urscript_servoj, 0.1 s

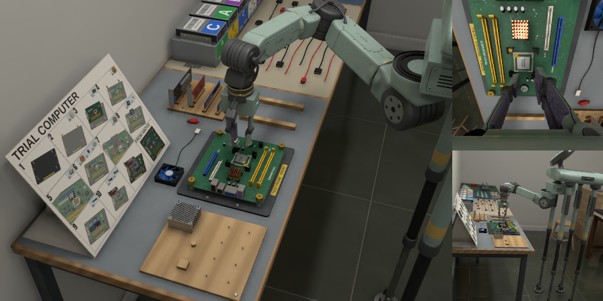R joints 47 99 -78 119 -76 96 -16, 622 96 75, -1 -1 -100, 100 0 -1, 28. Torso joints 601. Base. Camera 302 1089 936, 26 -71 -65, -94 -33 -1
servoj([0.8238, 1.7295, -1.3593, 2.0844, -1.3218, 1.6818, -0.2827])
rq_move(195)
set_torso([0.601])
set_base([0.000, 0.000, 0.0000])

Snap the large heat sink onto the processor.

servoj([0.6626, 1.7513, -1.3951, 1.9952, -1.3271, 1.6611, -0.2057])
rq_move(111)
set_base([0.000, 0.000, 0.0001])
